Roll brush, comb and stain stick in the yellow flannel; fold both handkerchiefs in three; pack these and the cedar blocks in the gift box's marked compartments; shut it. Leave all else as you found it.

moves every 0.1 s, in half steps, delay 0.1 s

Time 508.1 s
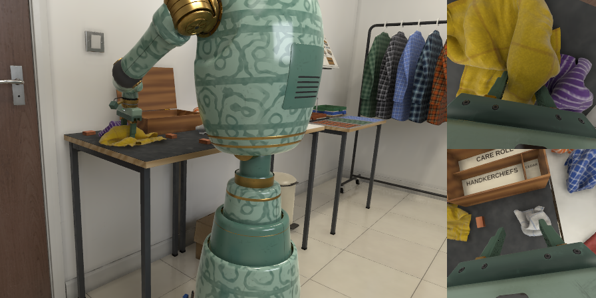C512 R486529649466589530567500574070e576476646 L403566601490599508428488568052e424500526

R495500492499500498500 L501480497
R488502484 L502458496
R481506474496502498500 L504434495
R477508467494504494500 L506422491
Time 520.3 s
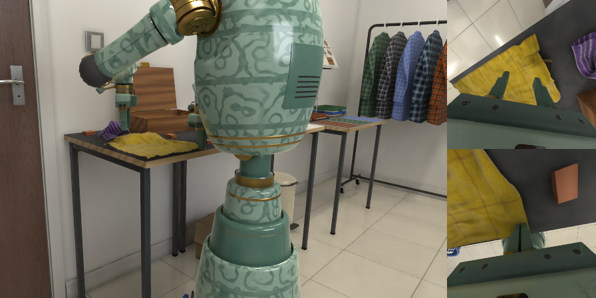C512 R480568576500600500567500574002e528504630 L408551574501600500489501599050e410499500

L473496543501470502500
L474502545501476502500
L473506548501482502500
L478510540501486502500
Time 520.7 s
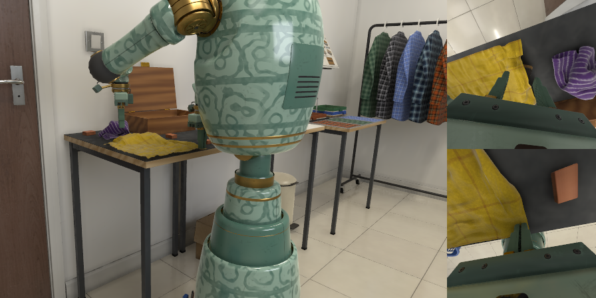C512 R480568576500600500567500574002e528504630 L402551584501600500469501595050e412496511

L485508528501490502500
L495504515501494502500
hold
L500500500
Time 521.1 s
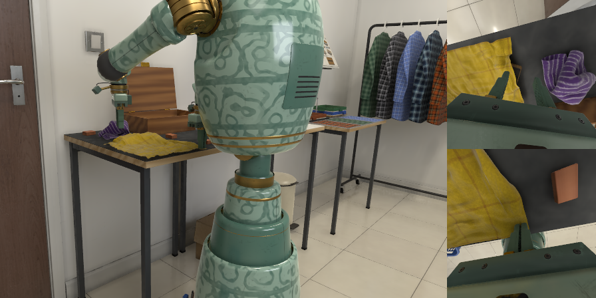C512 R480568576500600500567500574002e528504630 L399553590500600500462500593050e416495519

hold
L499500498500500500494
L496504498
L491508496502502499500
L484512493502504499500
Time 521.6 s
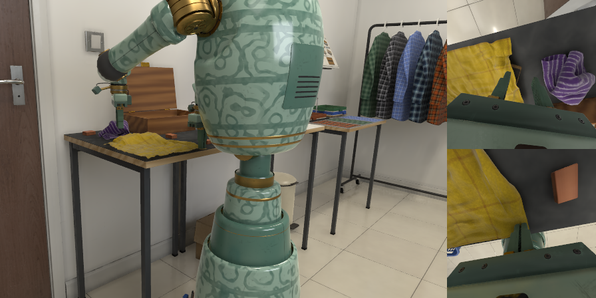C512 R480568576500600500567500574002e528504630 L399553589500600500462500593044e416495519

L479516492
L477520493500502500500
L479520492500504500500
L481520493501504502500
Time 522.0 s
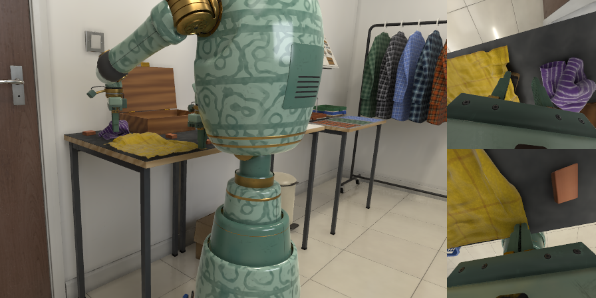C512 R480568576500600500567500574002e528504630 L394557588501600500464500593044e416495519

L484522493
L491526496
L497528499
L505528497
